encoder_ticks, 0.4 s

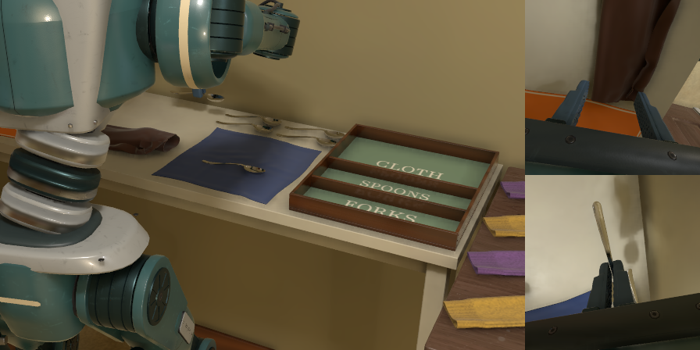R joints 71 11 -80 63 56 -81 -23, 596 -61 69, 25 -8 -97, 93 -24 26, 5. L joints 59 34 -69 94 66 -94 -48, 473 153 67, -1 0 -100, -98 21 1, 60. Torso joints 377. Base. Camera -992 -493 719, 87 16 -46, 18 -98 1
2851,2168,1139,2763,2685,1121,1790,5,2724,2432,1265,3113,2794,973,1504,60,377,0,0,2048

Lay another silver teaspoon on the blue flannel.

2811,2348,1158,3073,2697,1039,1889,5,2724,2432,1265,3113,2794,973,1504,60,377,0,0,2048
